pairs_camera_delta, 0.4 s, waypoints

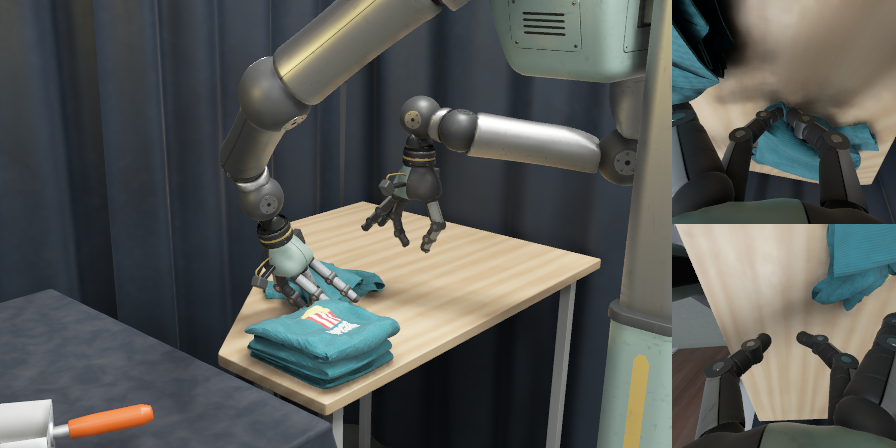R 149 32 1573, -2 96 28, -74 -20 65, 29, tips 0 -24 145, 23 103 129, 0 22 146, -23 102 129. L -57 146 1537, 30 81 50, -80 -7 60, 1, tips 0 12 146, 23 -102 129, 0 -7 149, -23 -103 129. Base. Camera 1353, 1 -96 -29

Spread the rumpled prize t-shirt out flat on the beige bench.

R: position x=+0 y=+0 z=+0 rotation rx=+0.0 ry=+0.0 rz=-0.1 grip=-1 thumb thumb_x=+0 thumb_y=+0 thumb_z=+0 index index_x=+0 index_y=+0 index_z=+0 middle middle_x=+0 middle_y=+0 middle_z=+0 ring ring_x=+0 ring_y=-1 ring_z=+0 | L: position x=+1 y=+3 z=-5 rotation rx=-1.8 ry=-0.1 rz=+0.2 grip=-1 thumb thumb_x=+0 thumb_y=-30 thumb_z=-18 index index_x=+0 index_y=+8 index_z=+6 middle middle_x=+0 middle_y=+43 middle_z=-34 ring ring_x=+0 ring_y=+9 ring_z=+7 | base forward=+0 left=+0 turn_left=+0.0
